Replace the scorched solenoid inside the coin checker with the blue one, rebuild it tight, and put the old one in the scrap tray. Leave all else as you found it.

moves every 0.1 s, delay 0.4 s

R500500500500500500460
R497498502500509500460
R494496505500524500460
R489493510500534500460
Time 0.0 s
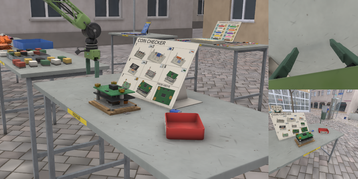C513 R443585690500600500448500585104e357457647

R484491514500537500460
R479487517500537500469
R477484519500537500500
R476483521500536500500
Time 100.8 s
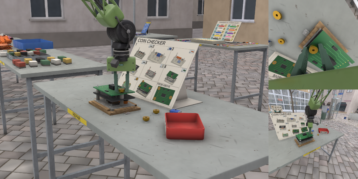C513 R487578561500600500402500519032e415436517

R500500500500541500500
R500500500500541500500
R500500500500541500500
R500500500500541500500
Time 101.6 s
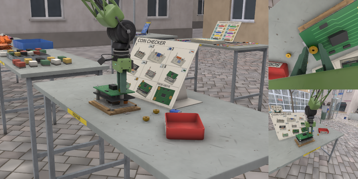C513 R487578561500600500483500599032e415436517

R500500500500541500500
R500500500500541500500
R500500500500541500500
R500500500500541500500
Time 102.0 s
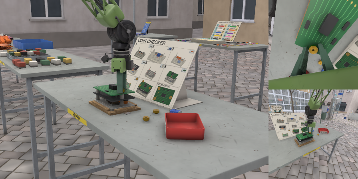C513 R487578561500600500543501590032e416436517

R500500500500541499500
R500500500500541499500
R500500500500541500500
R500500500500541500500
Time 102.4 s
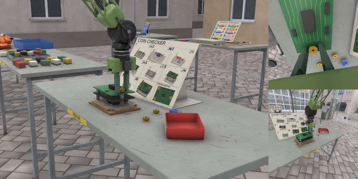C513 R487578561499600500587501549032e416436517

R500500500500541500500
R499499500500541500500
R500500500500542500500
R500501500500539500500
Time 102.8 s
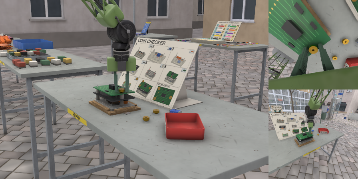C513 R487578561500600500600500491032e415436517

R500500500500524500500
R500499500500509500500
R500500500
hold
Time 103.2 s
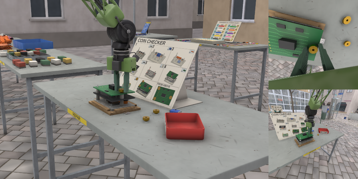C513 R487578561500600500577500436032e415436517

R500500500500497500481
R500500500500483500500
R500500500500467500500
R500500500500460500500
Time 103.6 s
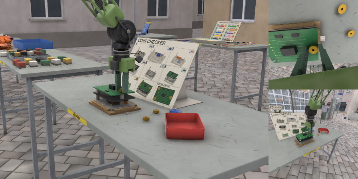C513 R487578561500600500566500425032e415436517

R500500500500459500500
R500500500500459500500
R500500500500459500500
R500500500500459500500
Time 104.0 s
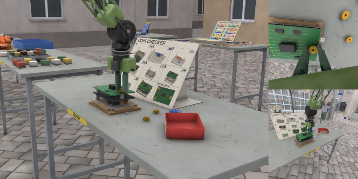C513 R487578561500600500587500450025e415436517

R500500500500458500500
R500500500500458500500
R500500500500459500500
R500500500500459500500
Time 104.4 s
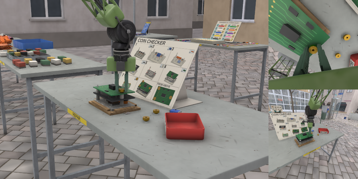C513 R487578561500600500600500508025e415436517

R500500500500459500500
R500500500500459500500
R500500500500459500500
R500500500500458500500
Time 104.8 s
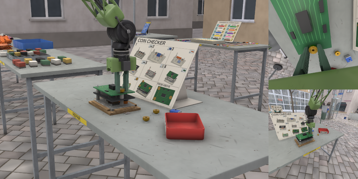C513 R487578561500600500577500564025e415436517

R500500500500458500500
R500500500500459500500
R500500500500459500500
R500500500500459500500
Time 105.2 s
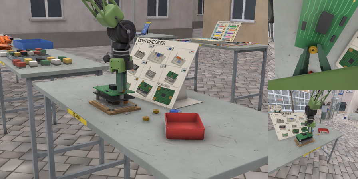C513 R487578561500600500527500596025e415436517

R500500500500459500500
R500500500500459500500
R500500500500458500500
R500500500500458500500
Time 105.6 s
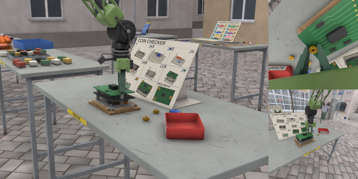C513 R487578561500600500467500594025e415436517

R500500500500459500500
R500500500500459500500
R500500499500459500500
R500500499500459500500
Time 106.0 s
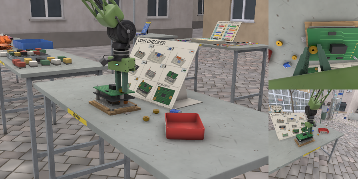C513 R487578561500600500419500558025e415436517

R500500500500459500500
R500500500500459500500
R500500500500459500500
R500500500500458500500
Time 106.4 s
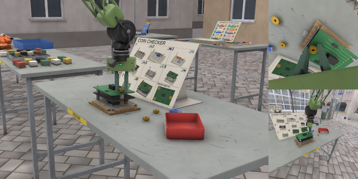C513 R487578561500600500400500502025e415436517

R500500500500458500500
R500500500500459500500
R500500500500459500500
R500500500500459500500
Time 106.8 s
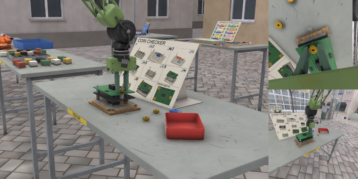C513 R487578561500600500417500444025e415436517

R500500500500459500500
R500500500500459500500
R500500500500458500500
R500500500500461500500
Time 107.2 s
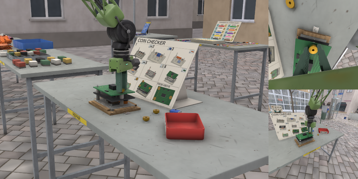C513 R487578561500600500464500407025e415436517

R500500500500476500500
R500500500500491500500
hold
hold
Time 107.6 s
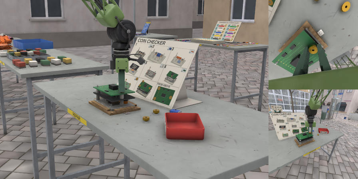C513 R487578561500600500524500403025e415436517

R500500500500517500510
R500500500500534500507
R500500500500541500500
R500500500500541500500
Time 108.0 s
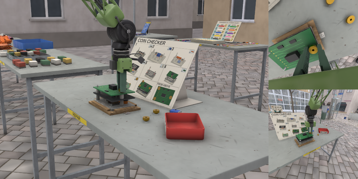C513 R487578561500600500537500407025e415436517

R500500500500541500500
R500500500500542500500
R500500500500542500500
R500500500500541500500
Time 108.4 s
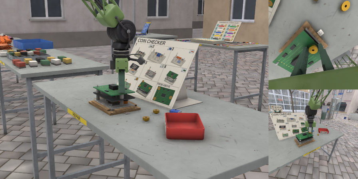C513 R487578561500600500492500400032e415436517

R500500500500541500500
R500500500500541500500
R500500500500541500500
R500500500500541500500
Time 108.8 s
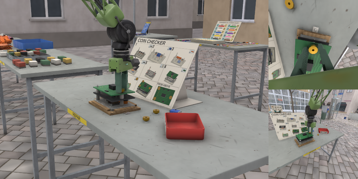C513 R487578561500600500436500423032e415436516

R500500500500541500500
R500500500500541500500
R500500500500541500500
R500500500500541500500
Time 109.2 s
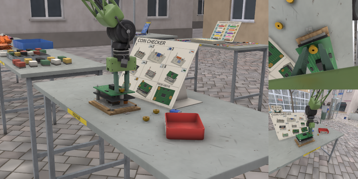C513 R487578561500600500404500474032e415436516

R500500500500541500500
R500500500500541500500
R500500500500542501500
R500500500500542501500
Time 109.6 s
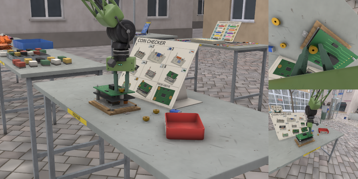C513 R487578561500600500406500533032e415436517

R500500500500541500500
R500500500500541500500
R500500500500541500500
R500500500500541500500
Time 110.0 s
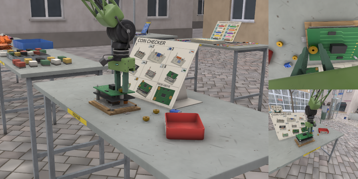C513 R487578561500600500442500582032e415436517

R500500500500541500500
R500500500500541500500
R500500500500541500500
R500500500500541500500
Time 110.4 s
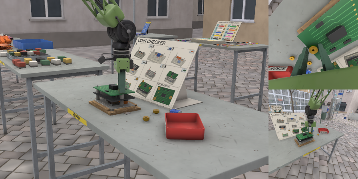C513 R487578561500600500499500600032e415436517

R500500500500542500500
R500500500500542500500
R500499500500541500500
R500500500500541500500
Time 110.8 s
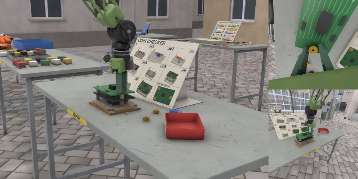C513 R487578561500600500556500583032e415436516

R500501500500541500500
R500500500500541500500
R500500500499541500500
R500500500499541500500
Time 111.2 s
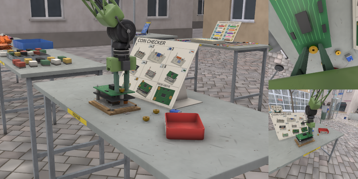C513 R487578561500600500593500536032e415436516

R500500500500541500500
R500500500500541500500
R500500500500539500500
R500500500500525500500
